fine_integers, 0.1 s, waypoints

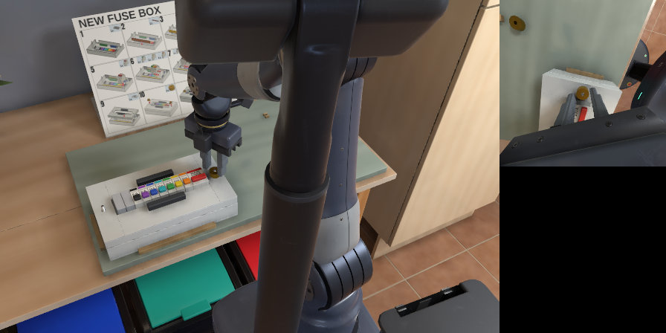R 402 84 105, 0 -1 -100, -81 -58 0, 29. Camera -290 292 806, 66 -28 -70, -36 -93 3
40240,8413,10485,27880,-14370,42,2940

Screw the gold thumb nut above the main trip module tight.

40231,8421,10476,27929,-14315,-17,3106
